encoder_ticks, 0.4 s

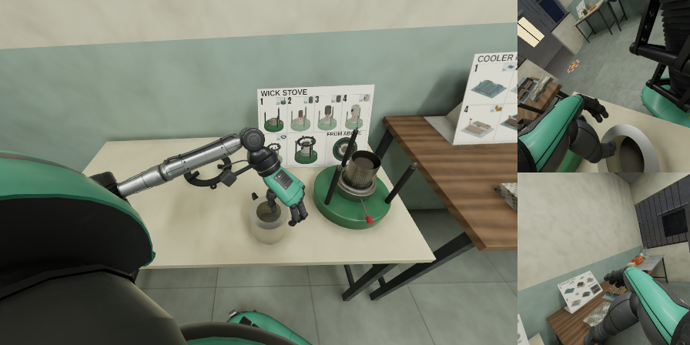R joints -14 26 83 132 91 -72 30, 301 -483 469, 76 49 -43, 65 -63 43, 96, tips 15 -12 123, 21 106 124, 4 106 125, -13 107 122, -28 104 102. L joints 28 50 -35 112 86 -78 -58, 376 144 127, 0 0 -100, 12 99 0, 43, tips 15 -18 124, 24 -77 125, 6 -76 125, -10 -40 66, -22 -39 60. Torso joints 283. Base. Head 30 43. Camera 108 41 597, 57 37 -73, 50 -87 -4
1891,2349,2988,3555,3082,1232,2395,96,15,-12,123,21,106,124,4,106,125,-13,107,122,-28,104,102,2371,2621,1649,3325,3025,1156,1383,43,15,-18,124,24,-77,125,6,-76,125,-10,-40,66,-22,-39,60,283,0,0,2048,2390,2538

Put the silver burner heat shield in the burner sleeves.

1891,2349,2988,3555,3082,1232,2395,96,15,-12,123,21,106,124,4,106,125,-13,107,122,-28,104,102,2346,2606,1630,3286,2999,1189,1343,20,15,-31,124,24,-63,125,6,-63,125,-10,-39,66,-21,-39,60,283,0,0,2048,2390,2537
